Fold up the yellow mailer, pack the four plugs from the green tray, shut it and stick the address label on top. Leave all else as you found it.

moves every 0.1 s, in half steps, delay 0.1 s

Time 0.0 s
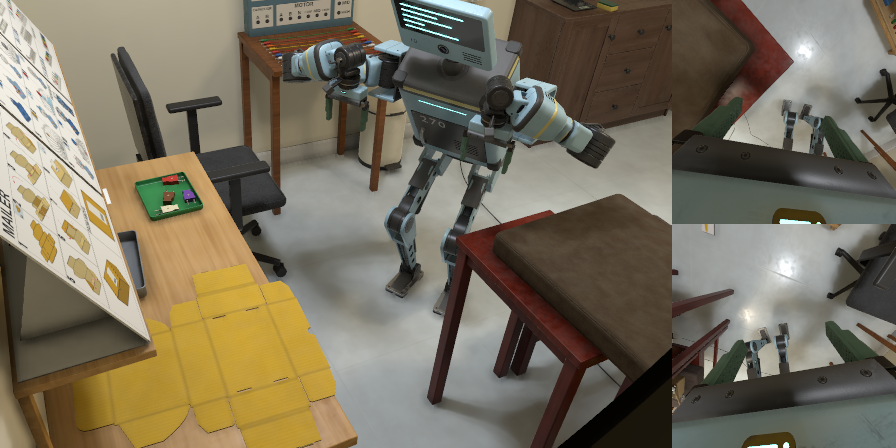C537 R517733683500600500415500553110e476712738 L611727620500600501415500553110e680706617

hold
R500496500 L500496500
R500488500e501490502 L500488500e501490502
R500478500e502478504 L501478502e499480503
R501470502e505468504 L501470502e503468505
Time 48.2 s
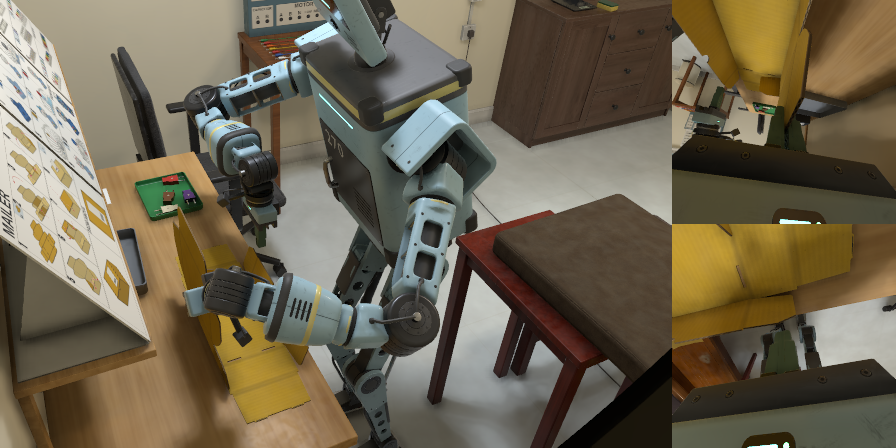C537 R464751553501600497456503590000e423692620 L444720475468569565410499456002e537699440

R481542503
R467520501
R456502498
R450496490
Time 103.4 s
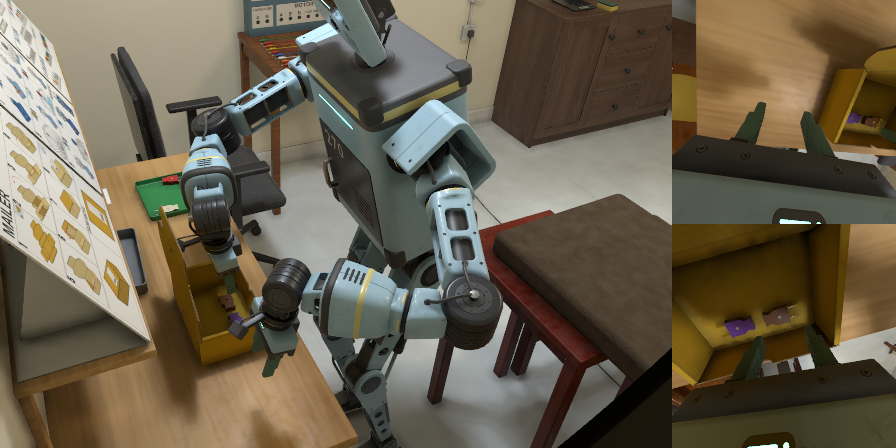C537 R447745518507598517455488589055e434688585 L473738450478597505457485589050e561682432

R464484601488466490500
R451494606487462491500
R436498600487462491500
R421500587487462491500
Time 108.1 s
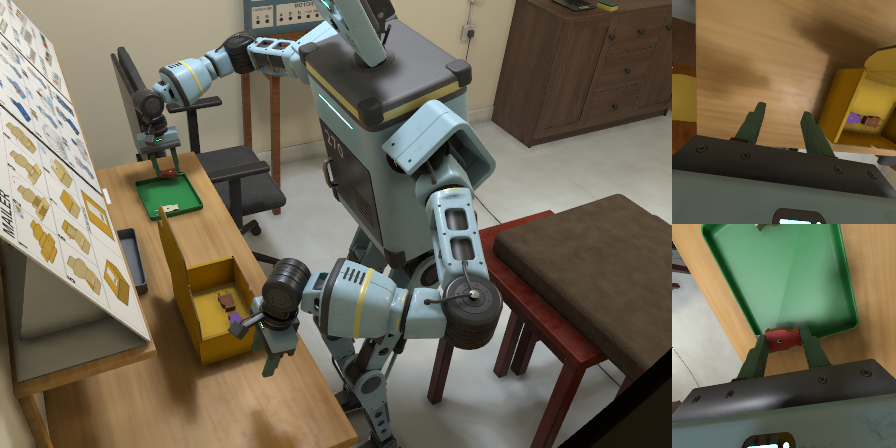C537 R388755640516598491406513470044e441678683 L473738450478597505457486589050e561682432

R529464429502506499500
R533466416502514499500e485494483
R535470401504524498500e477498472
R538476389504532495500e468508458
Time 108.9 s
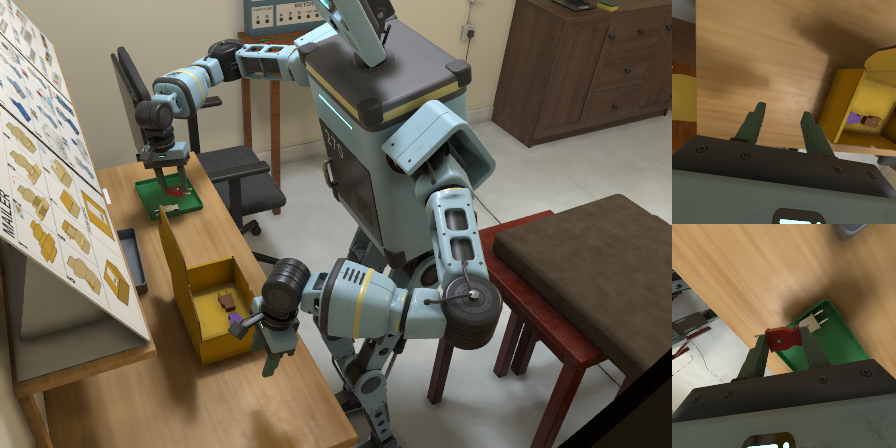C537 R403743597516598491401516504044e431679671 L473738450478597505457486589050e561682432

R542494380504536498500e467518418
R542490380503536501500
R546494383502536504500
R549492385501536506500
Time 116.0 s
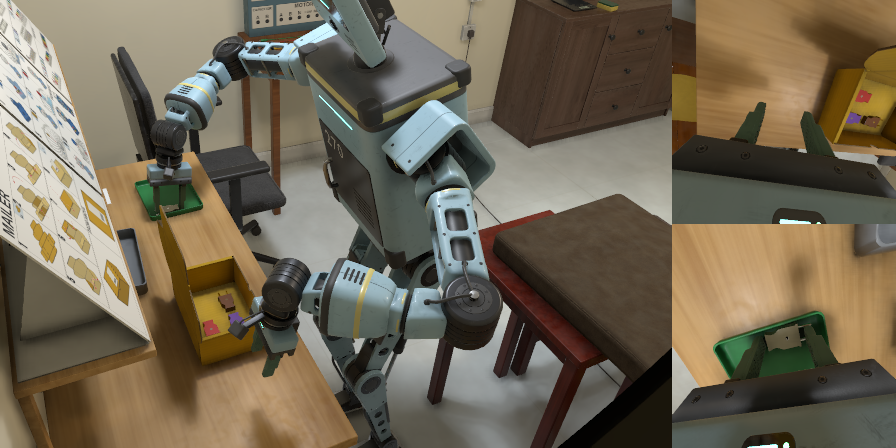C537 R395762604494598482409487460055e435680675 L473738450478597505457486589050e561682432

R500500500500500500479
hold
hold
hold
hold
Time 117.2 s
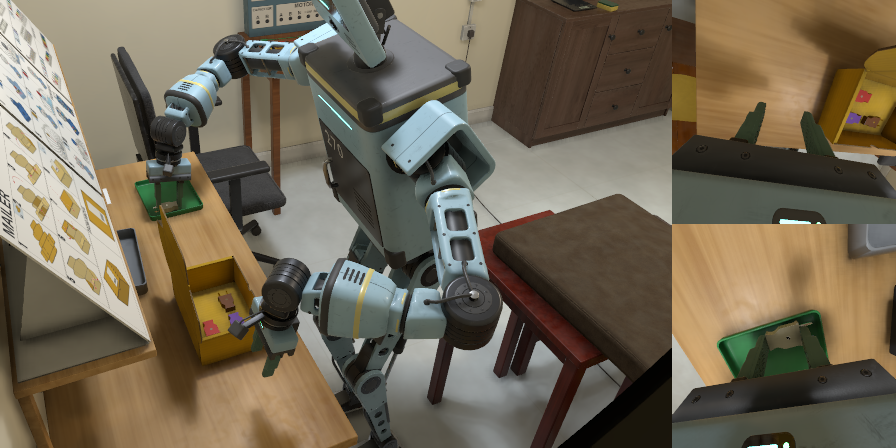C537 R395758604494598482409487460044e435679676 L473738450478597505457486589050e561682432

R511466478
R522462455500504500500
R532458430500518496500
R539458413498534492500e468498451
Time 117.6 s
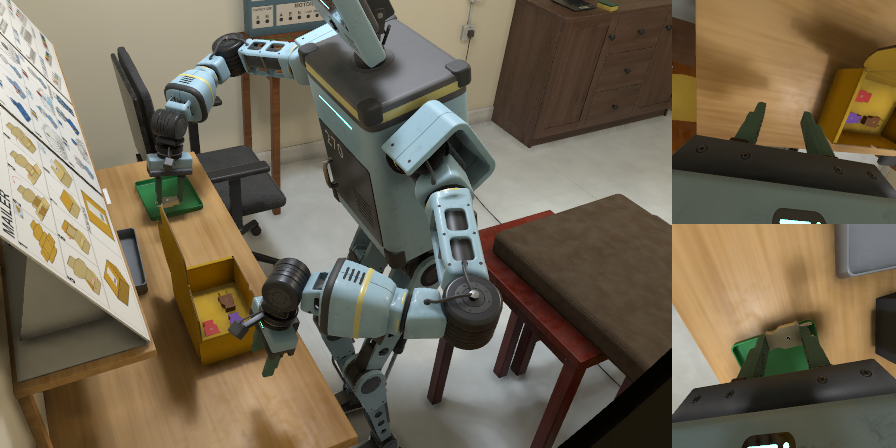C537 R398750598493598482408487463044e434677675 L473738451478597505457486589050e561682432

R541464403496546493500e466500437
R542474398495550491500e465508426
R545480394497552490500e466514416
R548486395497552490500e469516408
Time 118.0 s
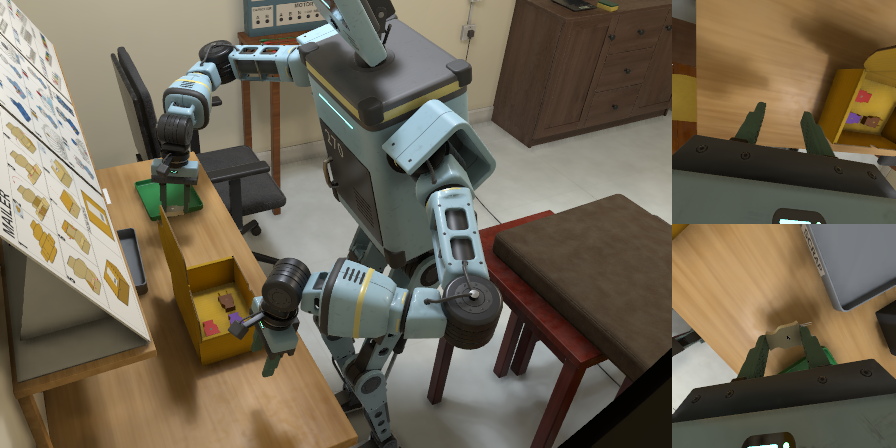C537 R407743576494598482400493496044e427678662 L473738450478597505457486589050e561682432

R551486398499552494500
R557490404505552497500
R563490407506552499500
R567492410507552501500
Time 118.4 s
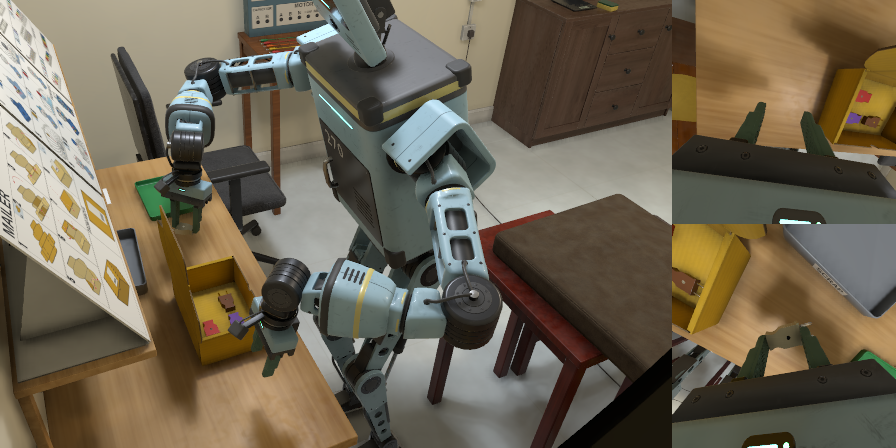C537 R419740554491599487406496535044e421681640 L473738450478597505457486589050e561682432

R561496408507552501500e505508374
R550498400505550502500e515504371
R534498395505550504500
R522498393504552507500
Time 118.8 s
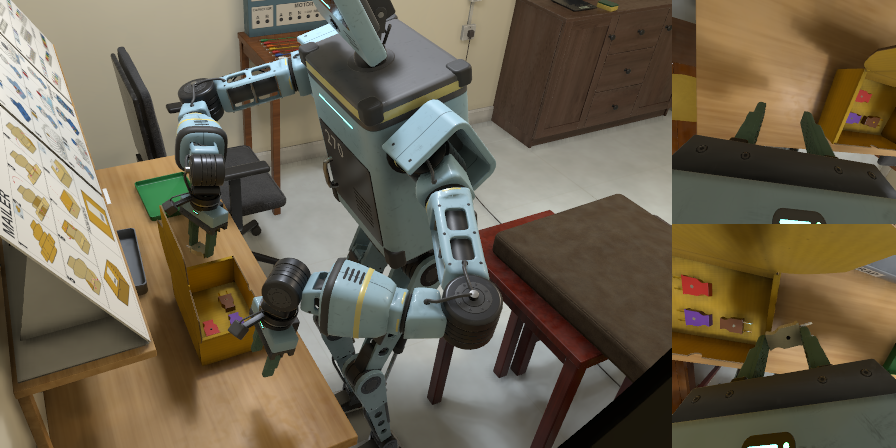C537 R431740533487599497427492568044e422683613 L473738450478597505457486589050e561682432

R514498390502552508500
R510500396502548508500
R506500436500528504500
R501500479
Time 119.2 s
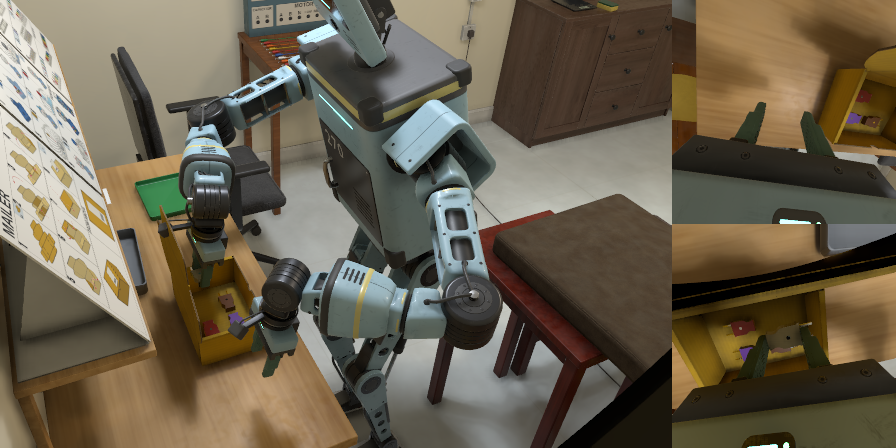C537 R434740510482598506456487589044e432684585 L473738450478597505457486589050e561682432

R496500500498502501500
hold
hold
R497534499
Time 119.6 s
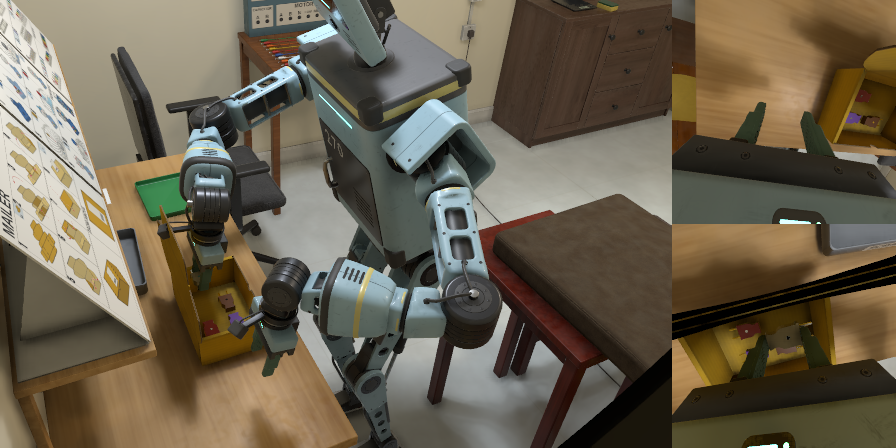C537 R433740509482598506458487590044e434684582 L473738451478597505457486589050e561682433

R495568498e510524497
R495580498
R495572498
R497558499
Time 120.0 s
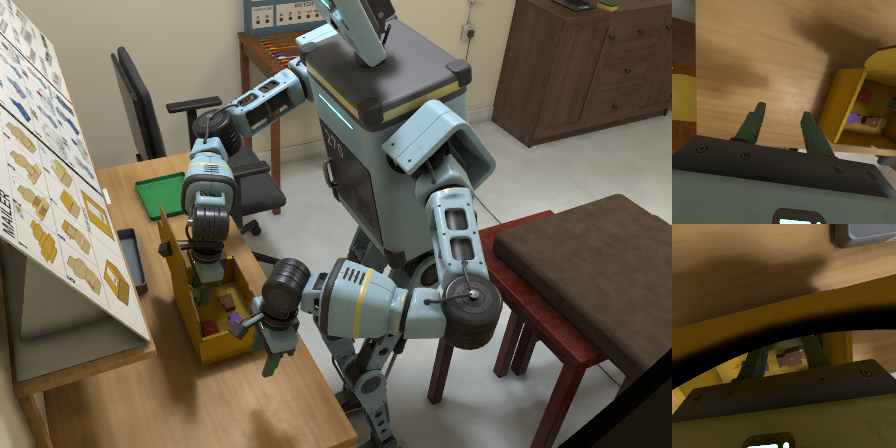C537 R432753509482598506458487590044e436688581 L473738450478597505457486589050e561682432

R498536501
R500522500
R500520500500500500515
R500512500500500500511
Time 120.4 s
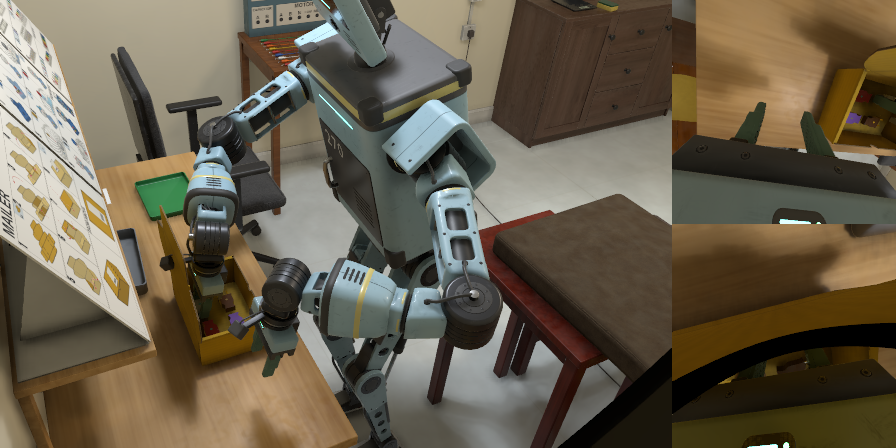C537 R432761509482598506458487590045e439693581 L473738450478597505457486589050e561682432

hold
hold
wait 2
R500480500 L495474503515480499500
R500458500 L490448507530460498497
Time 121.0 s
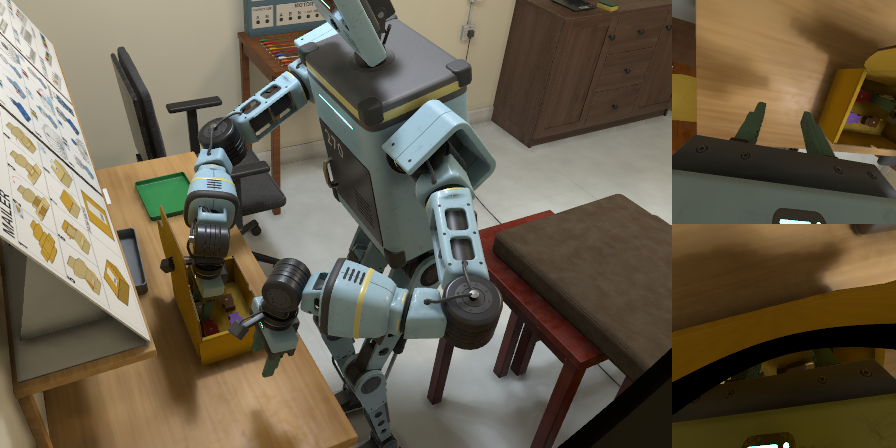C537 R432762509482598506458487590055e439694581 L473738450478597505457486589050e561682432

R503436501 L488438508535452498500
R506422508499504498487e477462512 L488440508537454497500
R505416531486520494500e456470551 L488438508538454494500
R505422558473536487477e442492594 L487438509538454492497
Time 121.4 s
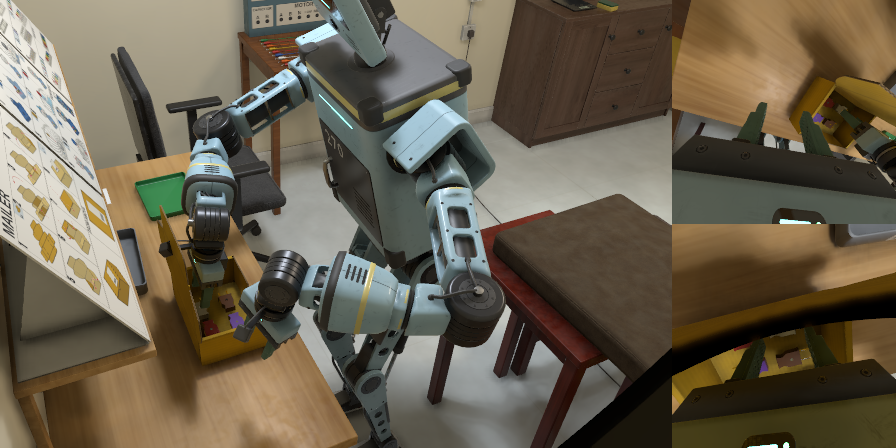C537 R433749509482598505459488590051e435688583 L471725452476595522431467564047e561680432

R503444572466544481500e448514618 L481440512538456490500
R500462576467548479486e462526625 L477442512538458487500
R495470574468548476500e476528624 L470448511537458485500
R489472571469546473485 L463458512538460483500
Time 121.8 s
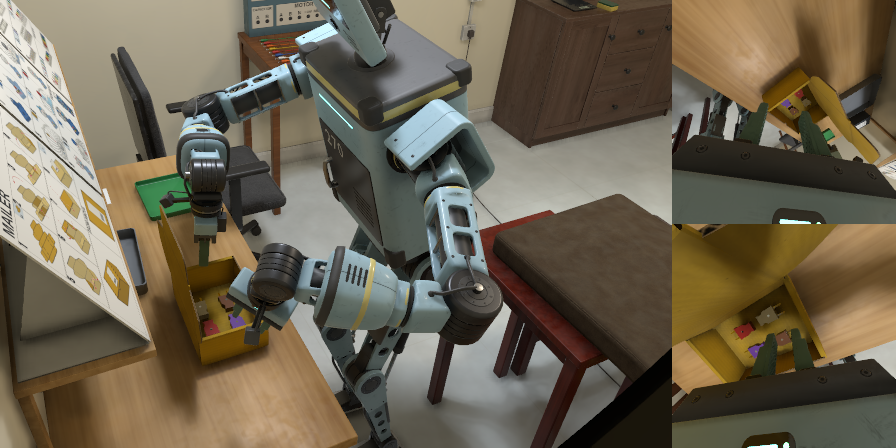C537 R433735524492599486489513598014e425689606 L467712454473588539412461526044e558678432

R479472569469546471500 L454468515539462480500
R468472565473546469500 L446478516538462478500
R458472559474544466500 L442492518540462477500
R450472552475542463500 L441502516539464476500
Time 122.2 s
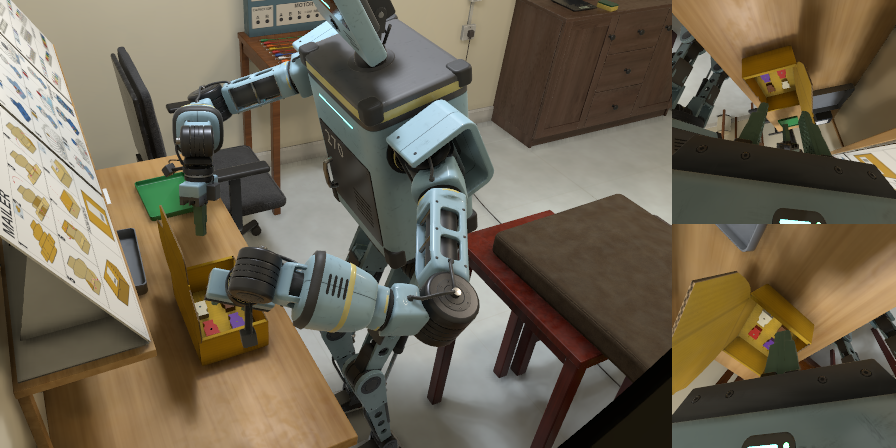C537 R429729539503593464528533590000e424695633 L457705457471578555404473488044e548681432

R439478540476540461500 L440506515540466473500
R431482524476540458500 L443506516537470475500
R429492502478538457500 L464506509521482485500
R430500482480536456500e504514495 L487502502507492496500
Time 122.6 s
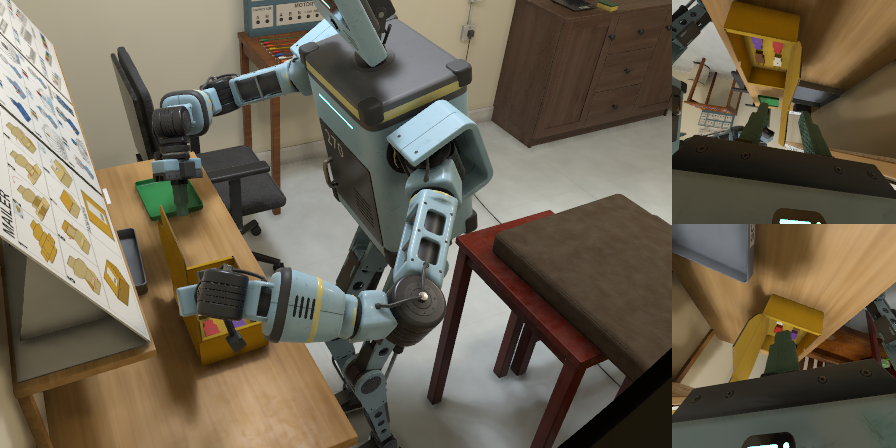C537 R417724548515582445564535569000e428697650 L444705461470566569409501459044e536685435

R433504465481534454500
R437506460482532455500 L502500499500500500500
R460506475488520472500
hold
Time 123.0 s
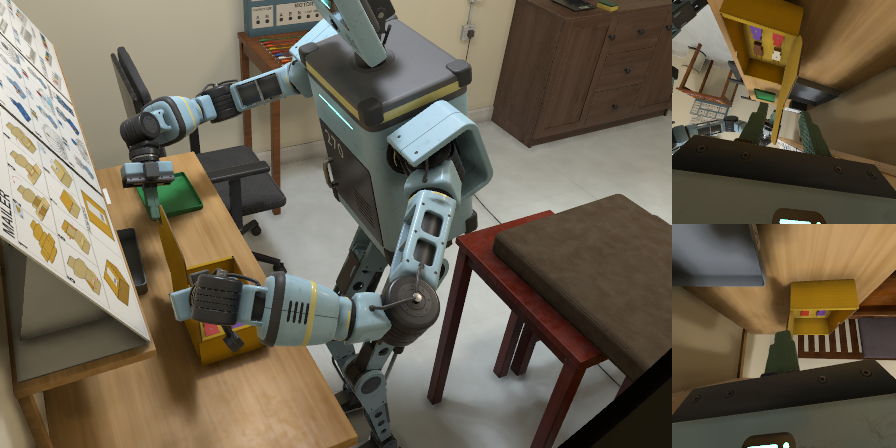C537 R402724542524566428588517544000e429701645 L443705461468564570410504456044e535686436

hold
L503500501
hold
hold
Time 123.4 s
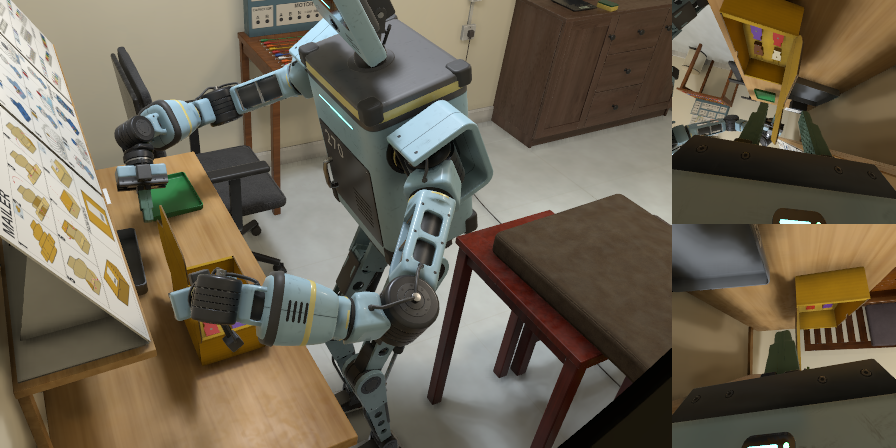C537 R400724541524563426590514541000e429702644 L443705461469564570410504456044e534686436

hold
L499498498
hold
hold
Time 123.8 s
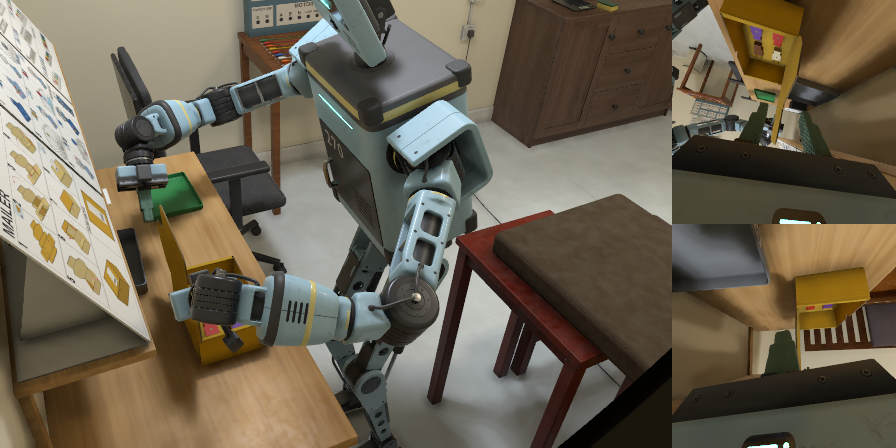C537 R400724541524563426590514541000e429702644 L443705461469564570410504456044e534686436

hold
L491520522
L481540543
L478548549
L477546548500500500497
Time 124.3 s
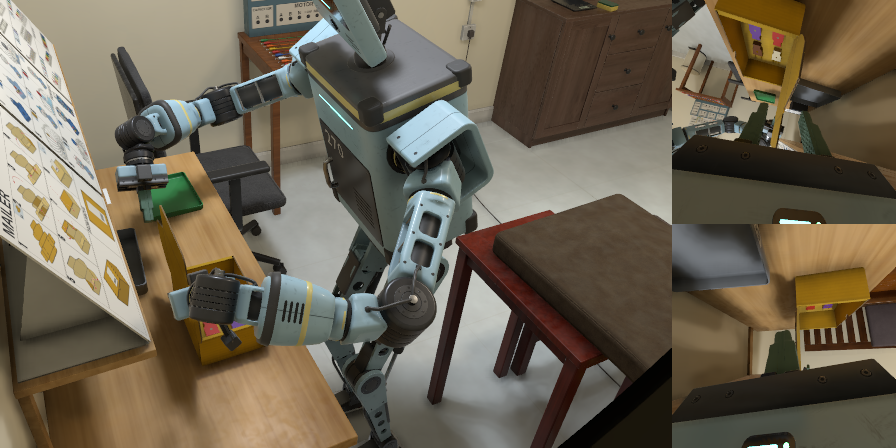C537 R400724541524564427590514542000e429702644 L441710466469564570410504456044e533688437

L481544546
L485540541499500503480
L490524525
R502502495 L498508510497500504473
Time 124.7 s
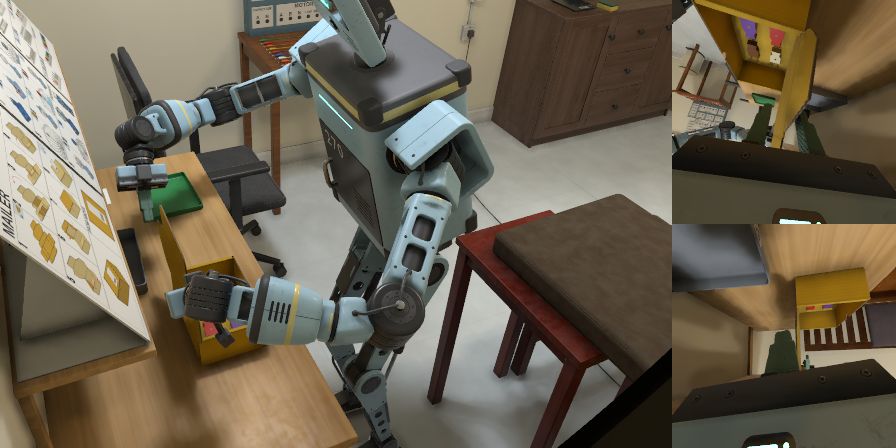C537 R400724541524564427590514542000e429702644 L437719476469564570410503456027e531693439

R513506469500498500500 L501500502497500504500
R526510444502496499514 L502500499497500504500
R539508449501498497510 L502500499499500503500
R547506469502500495529
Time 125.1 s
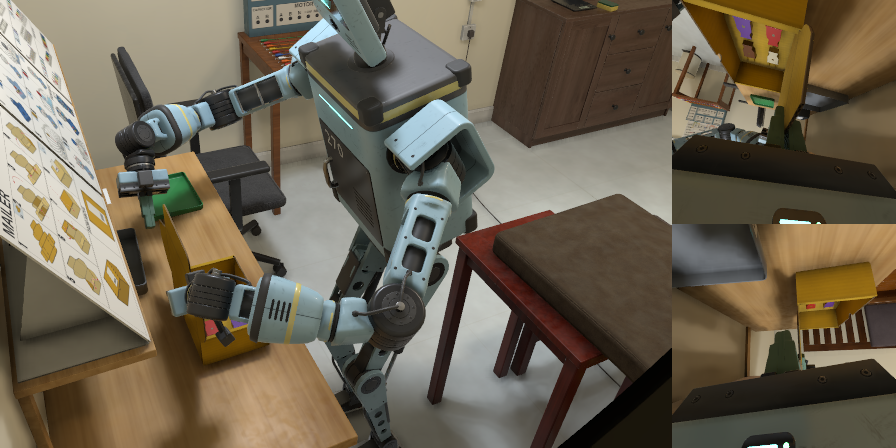C537 R403725535525564427589514543000e429703639 L437720477467564569410500457003e531694439

R544504485501500493500 L500500500
R537500485500500491531
R530500476498500492500
R526498467497498490513
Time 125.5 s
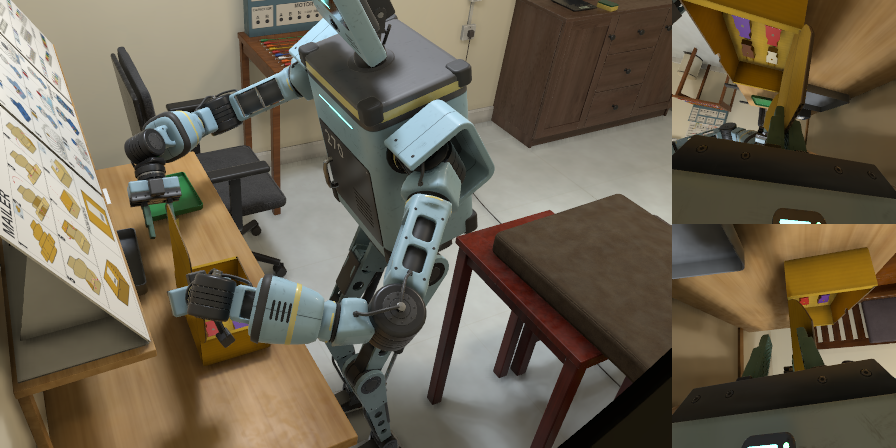C537 R411726530528563428590509543043e430705637 L437720477468564569409500458003e531694439

R522496455496498488500
R523492448494500488487
R520490447495502489500
R517490453495502491465
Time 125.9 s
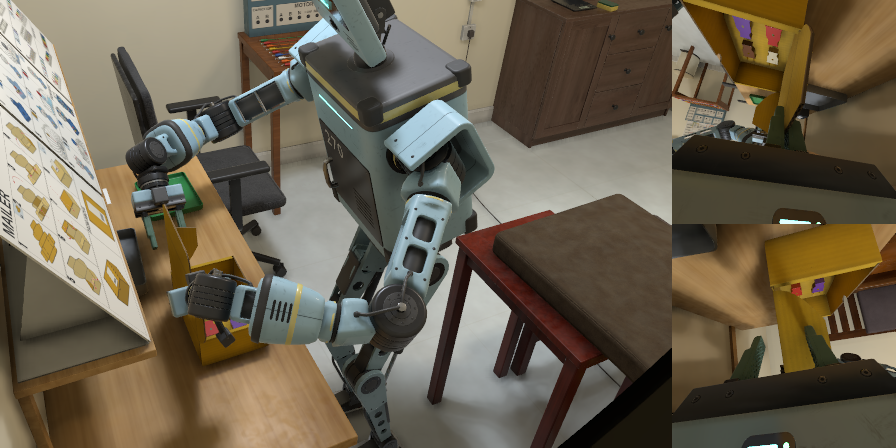C537 R417726521534559427590503544056e430707630 L437720477466564569410500456002e532694439

R511488463
R505492475499500498470e496490479
R504496487
R504498494 L499502503500502500520
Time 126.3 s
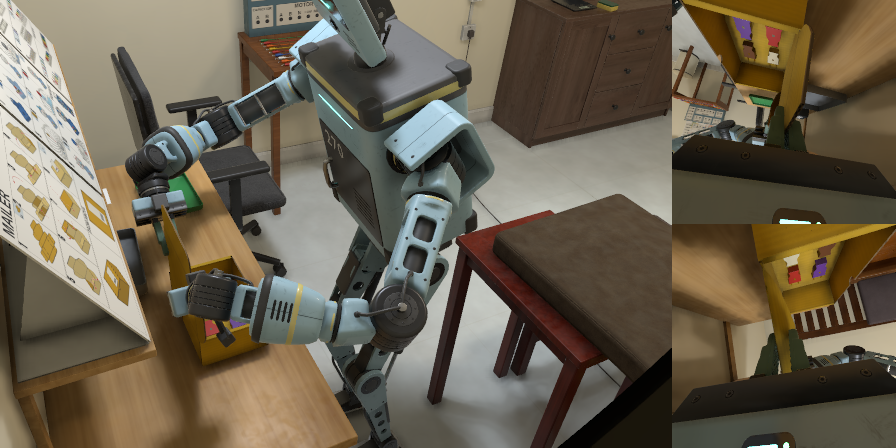C537 R419724513536556426590500544008e430706623 L437720477466564569410500456003e532694439

R503498496
hold
hold
L502498495500498500506
